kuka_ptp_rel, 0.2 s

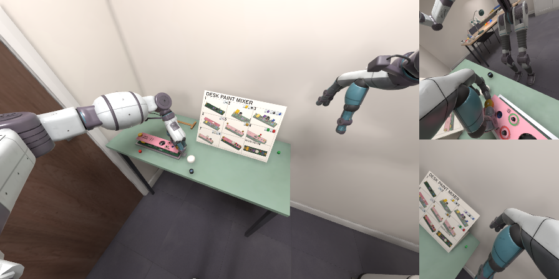R joints 78 67 -35 128 -116 92 -132, 616 -319 369, 0 0 -100, 100 0 0, 119, tips 21 -14 152, 30 130 154, 6 130 155. L joints 91 52 -86 88 115 -79 -97, 644 254 47, 1 0 -100, 59 81 1, 10, tips 27 -36 133, 30 -76 136, 9 -56 79. Torso joints 483. Base. Head 9 48. Camera 192 12 646, 67 11 -74, 16 -99 0

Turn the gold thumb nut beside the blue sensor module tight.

L: GRIP(20.8)
L: SET_thumb({thumb_x -1.4, thumb_y 8.0, thumb_z 0.1})
L: SET_index({index_x -2.0, index_y -9.5, index_z -0.9})
L: SET_middle({middle_x 0.0, middle_y 0.3, middle_z 5.4})
